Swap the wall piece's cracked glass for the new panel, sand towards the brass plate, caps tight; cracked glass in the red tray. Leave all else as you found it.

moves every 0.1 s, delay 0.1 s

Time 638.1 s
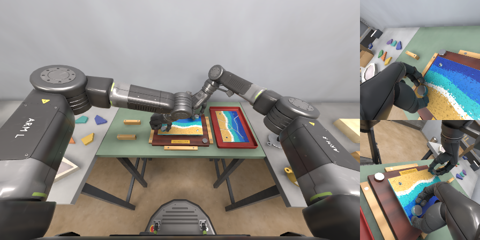C550 R523617357500600500417499444030t515524624i524569625m506570625r490540566l479539560e577565306 L480616337500600500592500460031t515476625i524430625m506430625r490460566l479461560e431544309 E500546

hold
R500499499501500499500
R500498499m500499500 Lt500498500i500501500
Rt500504500i500496500m500495500 Lt500494500i500505500m500504500
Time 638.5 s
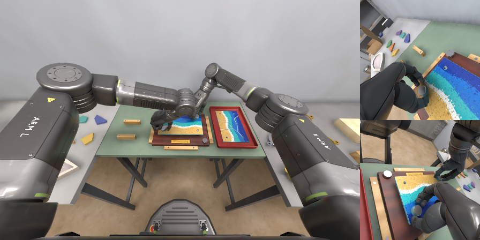C550 R523616357500600500424500435030t515524624i524569625m506570625r490540566l479539560e573565308 L480616336500600500596500471031t515476625i524430625m506430625r490460566l479461560e433544310 E500546

R500499499
Ri500496500m500495500 Lt500495500i500505500m500504500
Rt500503500i500496500m500495500 Lt500495500i500505500m500504500
R500499498500501499500t500501500i500496500m500495500 L499499498500501500500t500501500i500505500m500504500
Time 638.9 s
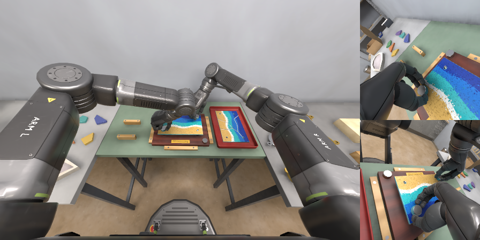C550 R523616357500600500424500435023t515527624i524566625m506565625r490540566l479539560e573564308 L480616336500600500596500471022t515471625i524435625m506434625r490460566l479461560e433544310 E500546

R499499498500503499500t500498500i500496500m500495500 L499499498500502500500i500505500m500504500
R500498499501508500500i500495500m500501500 L499499499500508499500t500494498i499502499m500501499
R500499499501515500500t500506499i500499500m500498499 L500499499500515499500t501485496i499504498m500503498r500500497l500500498
R501499499500529500500t501513497i499496498m500495497r500500497l500500498 L500499499500529500500t501482495i499505498m500504498
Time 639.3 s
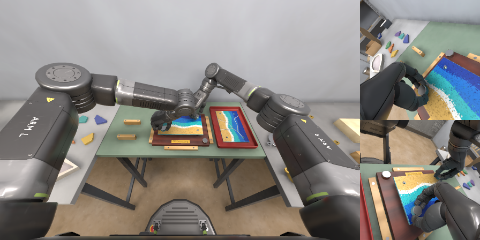C550 R523616356501600500421501439021t515526624i524562626m506562626r490540566l479539560e575565307 L480616336500600500594500467020t515472625i524438626m506437625r490460566l479461560e433544310 E500546

R500499499500544500500t501517496i498494497m499492497l501500497 L500499499500544500500t501484496l501500497e475485493
R500499499500553500500t502512497i499494498m500494498r500500497 L499498499500553500500t500484495i499507498m500506498r500500497l501500497
R500499499501554501500t502512497i499493498m500493497r500500497l501501497e547494478 L499498499501554500500t501483495i498508498
R499499499501551501500t502514496i499492497m500492496r500500497 L499499500501551500500m500507497r500500497l500500498
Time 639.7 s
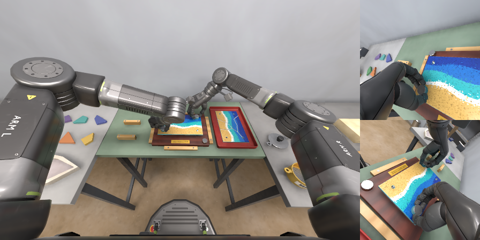C550 R523617357502600500401502487018t514530624i524563625m506562625r490540563l479539557e590566301 L480617336500600499565499424017t516469624i524437625m506436625r490460563l479461557e423540307 E500546

R499498498501547501500r500500497l500500498 L499498500500547499500r500500497l500500498e460494483
R499499498500543501500t503515496r500500497l500500498 L498498500500543499500l500500498
R499499498500542501500i498493498l500500498e511490494 L499498500500542499500t500483494r500499497l500499498e466495482
R499499499501541500500r500501497l500501498 L499498500501541499500
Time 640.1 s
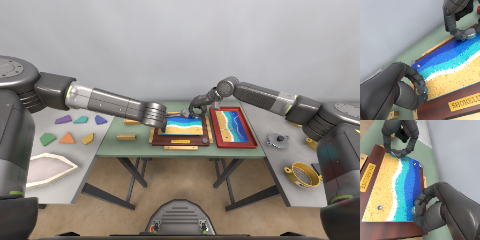C550 R523617357501600500413501549017t514530624i524562625m506562625r491540560l479539554e602561295 L480617336500600499506499400017t516469624i523438625m506436625r491460559l479460554e409537302 E500546

R499498499501541500500 L499498500501540499500
R499498499501540500500 L499498500501540499500m500506498r499499498l500499498e480494485
R499499499500540500500r499501499l500501499 L500499500500540500500e491482489
R499499499500539499500 L500498500500538499500e502475493
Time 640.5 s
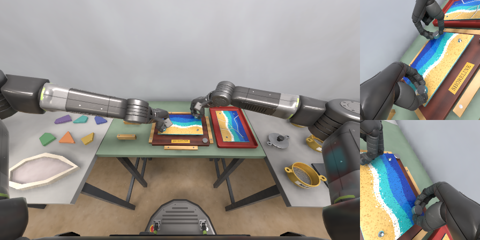C550 R523616357500600500451500587017t515530624i523562625m506562625r491541557l479540552e603559295 L480616336500600499453499412017t516469624i523438625m506436624r490459557l479459552e399535295 E500546

R499499499501533499500 L500498500500532499500
R500498499501527499500m500491497r500501499l500501499 L500498501500527499500r500498499e504490499
R500498499500524499500 L500498501501524500500e493514500
R499499499500524499500 L501498501501523499500e485532500
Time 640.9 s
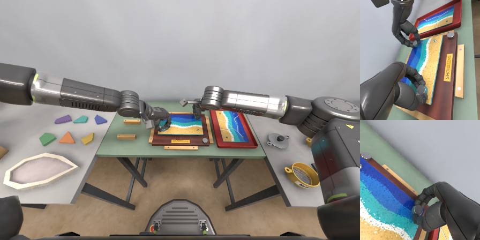C550 R523616357500600500495500600017t515530624i523562625m506562625r490541557l478541551e597560299 L480616336499600499419499442017t515469624i523438625m506436625r490458556l478459551e400528293 E500546

R499499499500527499500 L501498501500527499500e482547501
R499499499500532499500 L501498501500532500500e487556502
R500499499500537500500 L500498500500537500500e495555504
R500499499500543500500 L500498500500543499500
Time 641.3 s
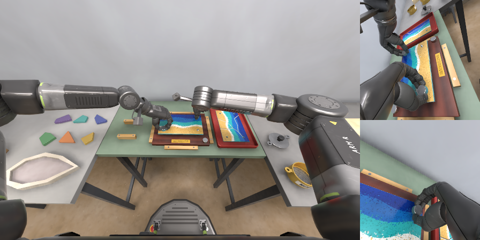C550 R523616357500600500531500595017t515530624i524562625m507562625r490542556l478542551e589561303 L480616336499600500403499474017t516470624i523438625m506437625r490457555l478459551e394543294 E500546

R500499499500549499500e456505513 L501498500500550499500
R500498499500541499500e462498511 L501498500500542499500t499483495
R500498499500523499500 L502497500500523500500
L502497499500507500500
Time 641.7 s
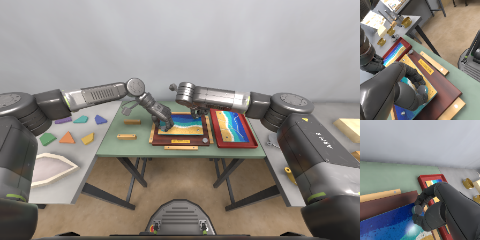C550 R523616357500600500579500562017t515530624i524562625m507562625r490542556l478542551e575563308 L480616336500600500405500533017t516469624i523438626m506437625r490457555l478459551e400556298 E500546

hold
hold
L501499499
hold
Lt498483495i499508497
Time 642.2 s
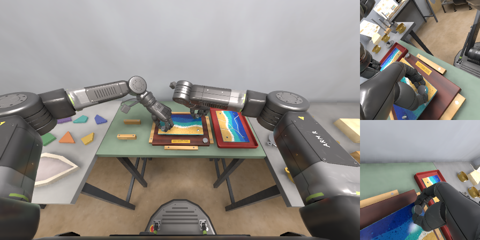C550 R523616357500600500583500556017t515530624i524562625m507562626r490542556l478542551e573562308 L480616336501600500408501538017t516469624i523438626m506437625r490457555l478459551e401556299 E500546

hold
Rt502512496i499494498m499492496r500501500 Lt498486496i499506498m500504498
R500499499500498500500t501504499i500498500m500497499 L501498499500499500500t500495499i499502500m500502500
R500499499500496500500t500499500i500501500m500501500r500499500e502493500 L502498500500496501500t501500500i500499500m500499500
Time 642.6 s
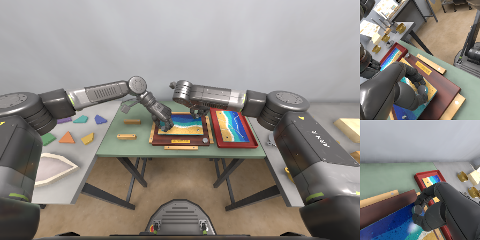C550 R523616357500600500583500557017t515530624i524563625m506563626r490542556l478542551e573562308 L480616336501600500408501538017t515470624i524438625m506437625r490457555l478459551e401556299 E500546

R500499499500490500500i500501500r500499500e506486500 L502498500500490501500t501501500i500499500m500499500
R501499499500482500500t500498500i500502500m500502500 L501499500500482501500t500501500i500498500m500498500
R501499499500468500500t500498500i500502500m500502500 L500500499500468500500t499501499i500497500m500497500
R501499499500457500500t500495500i500504500m500505500r500500501l500500501 L500499499500456500500t499504499i499494500m500494500r500501501l500500501e478478484
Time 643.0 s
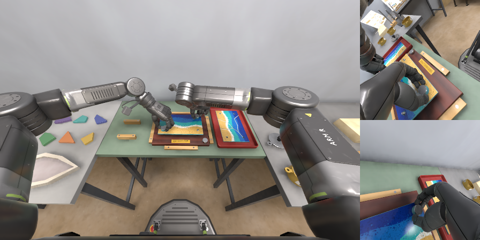C550 R523616357501600500571500570022t515528624i524565625m506565626r490542556l478542551e575558308 L480616336500600500402500522022t516472625i524436626m506435625r490457555l478459551e399555298 E500546

R501499498500456500500i500504500m500505499r500499502l500498504 L500498498500455500500t499505499i500495500m500496500r500502504l500501503e485467487
R501498498500462501500t500497500r500499506l500499503 L501498498500462500500t500503500l501503504
R502499499500467501500i500502500r500499505l500499504 L501498499500468500500r500502506l501502505
R502500500500469500500 L501500499500469500500r500500504l500501503e505473499
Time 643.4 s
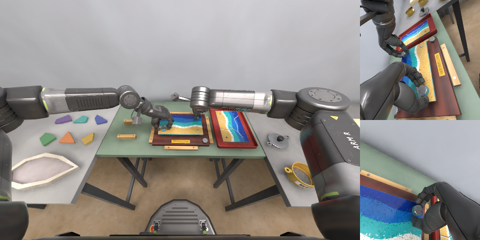C549 R523616357501600500524500597031t515524624i524569625m506570625r490540560l478541554e588557304 L480617337500600500406500467031t515476624i524430626m506431625r490459559l479461554e393546293 E500546

R501500500500469500500r500500502l501498504 L501499499500469500500r500500503l500500502
R500499499500470501500r500500502 L501499498500469500500r500500502l500500502
R501498499500470501500l501499503 L500498499500469500500t499500500r500500502e504500503
R501498499500468501500r500500502 L500499499500467500500r500500502l501500502
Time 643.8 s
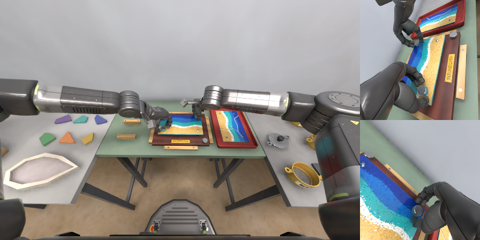C550 R523616357501600500482500598031t515524624i524570625m506570625r490540563l479539558e597556299 L480616336499600499427499432031t516476624i524430626m506431625r490459563l478461557e394538293 E500546

R501499499500463500500r500500502 L500499500500462500500r500500502
R500499499500459500500r500500502l500500501 L501498500501459500500l500500501e517507514
R500499500500458500500 L501498500501458500500l500500501
R500498500500460501500 L501498499501459500500
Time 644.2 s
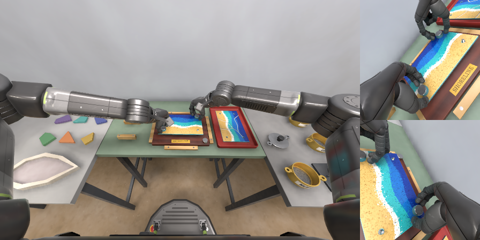C550 R523616356501600500436501577031t515524624i524570625m506570625r490540565l479539559e603556296 L480616337500600500469500405031t515476624i524430626m506431625r490459565l479461559e398541296 E500546

R500498500500460501500 L500500499500459500500e533503519
R500499499500458500500e488525506 L500499499500458500500
R500499499500454500500 L500500499499455501500
R499498499500451501500 L500498499499451501500
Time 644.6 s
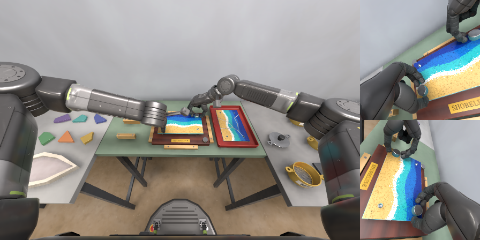C550 R523616357501600500405501532031t515524624i524570625m506570625r490540566l479539560e601560296 L480615336501600500525500403031t515476624i524430626m506431625r490459565l479461560e409541303 E500546

R499500498500447500500 L499501498499448501500
R499499499500444500500 L499499499500444500500e543503512
R499498499500443500500 L500499499499443500500e546491509
R499498498500454500500 L500499498499454501500e535488505
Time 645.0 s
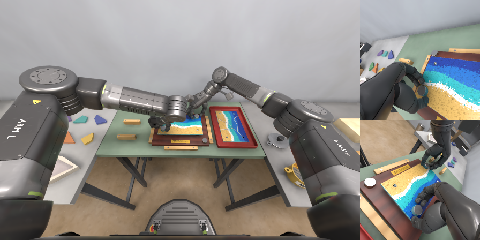C550 R523617357500600500407500462031t515524624i524570625m506570625r490540566l479539560e587567303 L480617337501600500582500443031t515476624i524430626m506431625r490459565l479461560e425545308 E500546

R499499498500474499500 L500499498500475501500
hold
L500498498500499500500
hold
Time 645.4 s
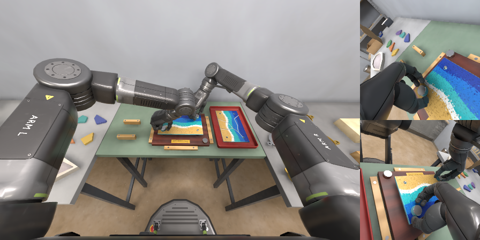C550 R523616356500600500424500435031t515524624i524570625m506570625r490540566l479539560e573565307 L480616336500600500596500471031t515476624i524430626m506431625r490459565l479461560e434542309 E500546

Rt500502500i500497500m500498500 Lt500498500i500504499m500502500
Rt500504500i500495500m500496500 Lt500495500i500506499m500504500
Ri500495500m500496500 Li500505500
Rt500503500i500495500m500496500 L499499499t500496500i500504500m500504500
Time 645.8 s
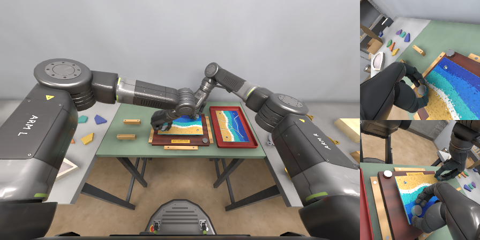C550 R523616356501600500424500435026t515526624i524566625m506568625r490540566l479539560e573565308 L480616336500600500596500472025t515473624i524434625m506433625r490459565l479461560e434542309 E500546

R500498498501501500500t500503500i500495500m500496500 L499499499500501500500t500496500i500504500m500504500
R500498499501502500500t500503500i500495500m500496500 L499499499500502500500t500496500i500505500m500504500
R500499499500504500500t500498500i500499499m500496500 L500499499500504500500t500501500i500499500m500502500
R500499499500510500500i499499499m500495500e510499498 L500499499500510500500t501494498i499502499m500502499l500500499
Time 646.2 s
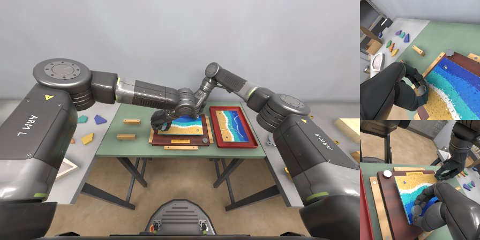C550 R523616357501600501423501436020t515528624i524563626m506563625r490540566l479539560e574564307 L480616336500600500595500470020t515471625i524437626m506436625r490459565l479461560e434542310 E500546

R500499499500519500500t500501500i499497499m500501500 L500499499500519500500t501487496i499505498m500505498r500500497l501500498
R501499499500534500500t501509499i499494499m500498499r500500499l500500499 L500499499500534500500t501485496i499507498l501500497
R501499499500547500500t502515497i499491498m500495497r500500497l501500497e550503480 L499499499500547500500t500489497i499505498m500504498r500500497
R501499499501554501500t502518495i498489497m499492497 L499499499500554499500t500489497i499505499m500505498r500500497l501500497
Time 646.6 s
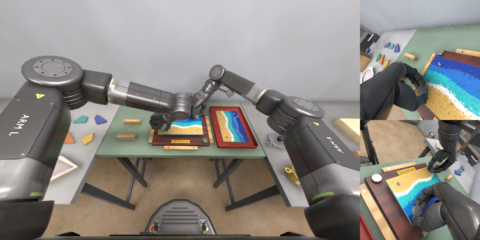C550 R523616357501600500407501465019t514528624i524562626m506563625r490540565l479539559e582565305 L480616336500600499580500441018t516470624i524438625m506437625r490459563l479461557e430540309 E500546

R500499499501554501500t503516495r500500497e545491478 L499499499500553499500t500486496i499506498m500506497e460488486
R499499498501550501500i498488496m499491496r500500497l501500497 L499499499501549499500t500484495i499507498m500507497r500500497l500500498
R499499499500545501500m500492497 L499498499501545500500i499508498r500500497l500500498
R499499499500542501500r500500497 L499499499500542500500l500500498e467497484
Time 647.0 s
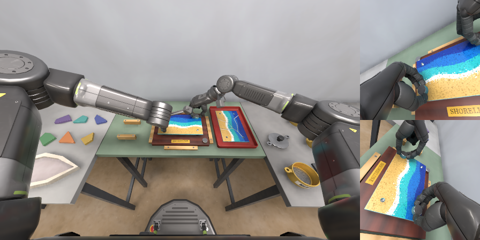C550 R523616357501600500406501533017t513530624i524561626m505562625r491540561l479539556e599562297 L480616336500600500524500403017t516470624i524438625m506437624r490459560l479461555e416536304 E500546

R500499498500541501500t504516495r500500497l500500498e509488495 L500499500500540499500r500499497l500499498
R500498498501540500500 L500498500500540499500
R500499498501541500500 L500499500500541499500e476496484
R499499498500543500500t505516496r499501498l500501498 L499499499500543499500
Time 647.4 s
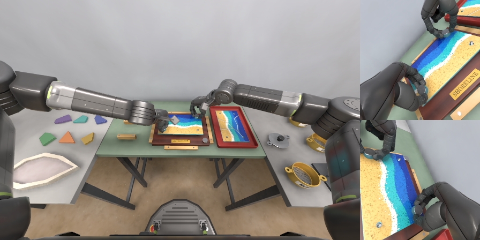C550 R523616357501600500436500577016t513530624i525561625m506562625r491540558l479539553e604557295 L480616336499600499469499405017t515470624i524438625m506437624r490459557l479460552e403535298 E500546

R499499499500544500500 L500499498500544499500r499499499l500499499e495478489
R499499499500538500500 L500499499500537499500
R500498498501530499500 L500498500500529499500
R500498498501525499500t506517495r500502499l500501499 L500498501501523499500e503495500
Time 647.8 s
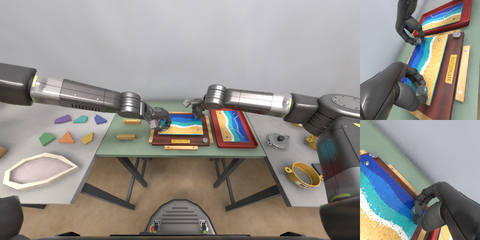C550 R523616357500600500485500599016t513530624i525561625m506561625r490541557l479540552e599558298 L480616336500600499424499434017t515469624i524438625m506437625r490458556l478459551e400528293 E500546

R499499498500522499500 L501498501501522500500e491518501
R499499499500522500500 L501498500501522500500e481536500
R499499499500526500500 L501499500500526500500e479551501
R499499499500532500500 L501498500500532500500e486559503
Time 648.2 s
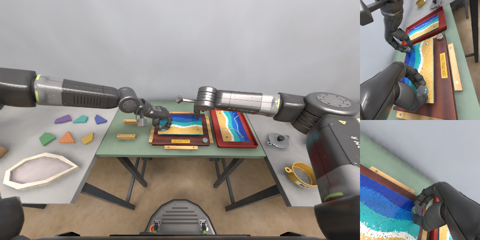C550 R523616357500600501516499599016t514530624i525561626m506561625r490542556l478541551e593559301 L480616336500600500408500460017t516470624i524439625m506438624r490458556l478459551e398532293 E500546

R499499499499537500500 L500498500500538499500e494556504
R499499499499543500500 L500499500500544499500
R499499499500550500500e454503514 L500499500500550500500
R499499498500540499500e462497511 L501498499500540500500
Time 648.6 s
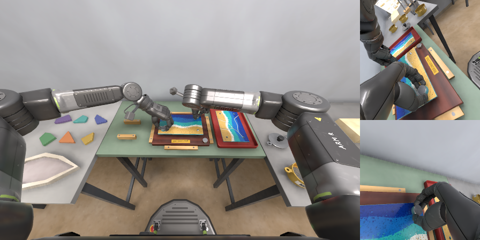C550 R523616357500600500564500577016t514530624i525561625m506561625r490542556l478541551e582561306 L480616337500600500401500511017t516470624i524438625m506438624r490458556l478459551e396552295 E500546

R499498499500521499500 L501498499500522499500
hold
Lt498483495m500505498r500499499l500499500
hold
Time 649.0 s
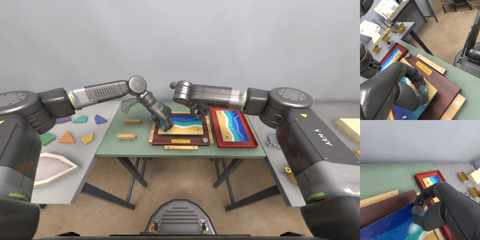C550 R523616357500600501582499557016t514530624i525561626m506562625r490542556l478541551e573560308 L480616336501600500408501538017t516470624i524438625m506438624r490458556l478459551e401555299 E500546

Rt504511497i498492498m500495498 Lt499489497i499504499m500504499
R499499499499498500500t501503500i499498500m500499500 L501498499500498501500t500497500i500501500m500501500r500501500l500501500
R499499499499495500500t500499500i500501500m500501500 L501499500500495501500t501501500i500499500m500499500
R500499499499488500500t500498500i500501500m500501500 L500499500500488501500t501501500i500499500
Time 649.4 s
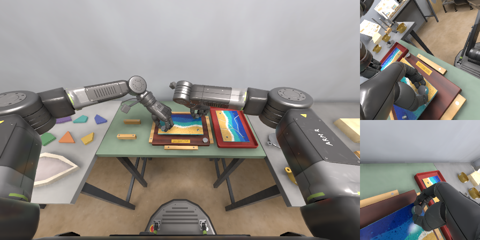C550 R523616357501600501582499558018t513529624i524562626m506563626r490542556l478541551e573560308 L480616336501600500407501537019t515471625i524438626m506437625r490458556l478459551e401555299 E500546

R500499499500478500500i500502499m500502499 L500499499500478501500t500501500i500498500m500498500
R500499499500464500500t500498500i500502500m500502500 L500499499500464501500t500502500i500498500m500497500e480486486
R501499498499455500500t501494500i500507500m500506500r500499502l500499501 L500499498500455500500t500505500i500494500m500495500r500501502l501500501e481473485
R501499498499457500500t501495500m500507500r500497503l500498505 L500498498500458499500t499504500i499494500r500501506l501501505
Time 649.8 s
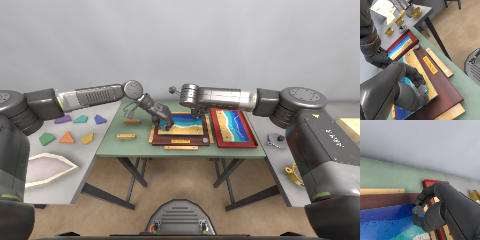C550 R523616357501600500556499583023t513527624i525564626m506565625r490542556l478541551e580558306 L480616336499600500400499502024t516473625i525435626m506434625r490458556l478459551e397553296 E500546

R501499498500464500500t501498500i499504500m500504500r500498506l500499504 L501498498500465499500t499502500i499496500l501500504e495468493
R501500499500469501500r500499504e525496489 L501500499500469500500l500501503
R501499500500471501500r500500503l501500502 L501499500500470500500m500499501r500500502l500500502
R501498500500471501500r500500502 L501498499500471500500r500500502
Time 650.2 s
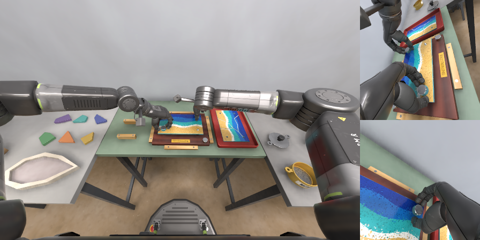C550 R523616357501600500511500599031t514524624i524570626m506570625r490540561l478540555e592556302 L480616336500600500411500455031t515476625i524430626m506431625r490459562l478460555e394540293 E500546

R501499498500471500500r500500502 L500499498500471500500m500499500r500500502l501500502
R500499498500471500500r500500502l500500502 L500499498500471500500r500500502
R500498499500469501500r500500502e516494490 L500499500500468500500r500500502l500500502
R500499500500465501500r500500502l500500502e512489492 L500499500500463500500r500500502l500500502
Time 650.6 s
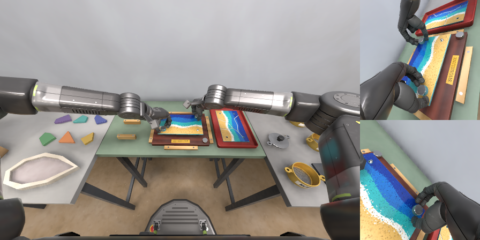C550 R523616356501600500471500596031t514524624i524570626m506570625r490540564l479539557e599556298 L480616336500600499434500425031t515476625i524430626m506430625r490459564l479460558e395536293 E500546

R501499500500461500500r500500502l500500502 L501498500501460500500
R501499499500460500500 L501498500501459500500e523504516
R501498500500461501500 L501499499500461500500
R500498500500462501500 L501499499500462501500
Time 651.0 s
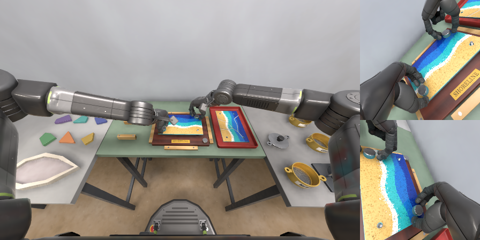C550 R523616356501600500428501569031t514524624i524570626m506570625r490540566l478539559e603553296 L480616337501600500481500402031t515476625i524430626m506430625r490459566l478460559e400540297 E500546

R500498500500460500500e491526505 L500499499499460501500e535503517
R499499498500456500500e483535508 L500500499499456501500
R499500498500452500500 L500500499500452500500
R500500499500448500500 L500500499500448500500e543511516
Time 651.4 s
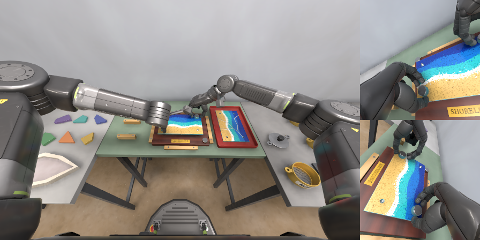C550 R523616357501600500402501520031t514524624i524570626m506570625r490540566l478539559e600562297 L480616337501600500537500407031t515476625i524430626m506430625r490459566l478460559e413541304 E500546

R499499499500445500500 L499500498499445501500e541508513
R499498499500444500500 L499499498499444501500e542502510
R498497499500450500500 L500499498499451501500
R499498498500471500500 L500499498499471500500
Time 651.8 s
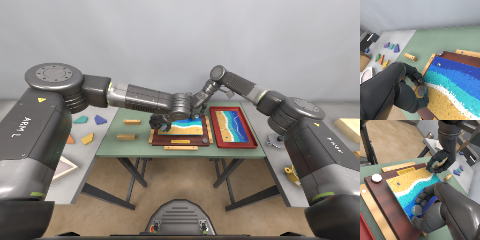C550 R523616357500600500414500449031t514524624i524570626m506570625r490540566l478539559e582565305 L480616336500600500590500456031t515476625i524430626m506430625r490459566l478460559e428544309 E500546

R500498498500489499500
hold
hold
Rt501502500i500496500m501498500 Lt500498500i500503500m500501500
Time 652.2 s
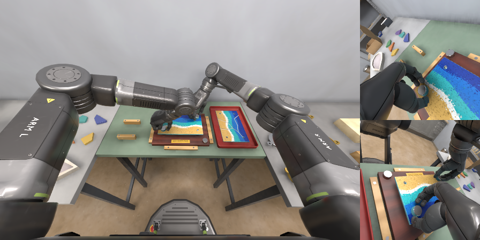C550 R523616356500600500424500435031t514524624i524570626m506570625r490540566l478539559e574565307 L480616336500600500596499471031t515476625i524430626m506430625r490459566l478460559e433545310 E500546

R499500500t501505500i500493500m501495500 Lt500494500i500506500m500504500
R499500500501501499500m500495500
Rt500505500i500493499m500495500 Lt500495500i500506500m500504500
R500499498500502500500t500499500i500493500m500494500 L500499498500502501500t500495500i500506500m500504500
